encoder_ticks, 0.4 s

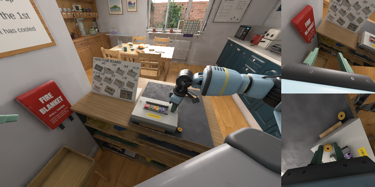R joints 113 65 -102 110 -91 81 -166, 446 -349 96, 0 0 -100, -51 86 0, 34. L joints 115 81 -74 130 -93 69 27, 453 307 300, 61 -28 -74, -42 -91 0, 62. Torso joints 465. Base. Head -20 40. Camera 156 -28 533, 72 -26 -64, -33 -94 0
3337,2789,883,3298,1013,2974,155,34,3359,2969,1208,3527,989,2829,2360,62,465,0,0,2048,1826,2502

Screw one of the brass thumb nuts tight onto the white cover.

3347,2789,872,3299,1015,2970,513,0,3360,2969,1208,3527,989,2829,2359,62,465,0,0,2048,1827,2502
